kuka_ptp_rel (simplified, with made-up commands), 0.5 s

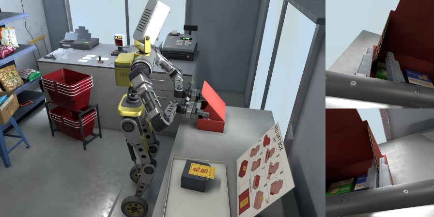R joints 40 48 -89 126 -43 -90 101, 450 -190 973, 98 -18 -8, -18 -98 -5, 2. L joints 43 25 -87 112 -41 -81 93, 478 24 972, 99 -9 -9, -8 -100 5, 26. Torso joints 458. Base. Camera 287 -1617 1801, -6 87 -49, 100 8 1

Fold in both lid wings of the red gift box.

R: PTP_REL {A1 0.00, A2 -0.08, A3 -0.01, A4 -0.12, A5 0.02, A6 0.03, A7 0.00}
R: GRIP(0.1)
L: PTP_REL {A1 0.15, A2 6.72, A3 -0.59, A4 14.50, A5 6.74, A6 -3.50, A7 -7.10}
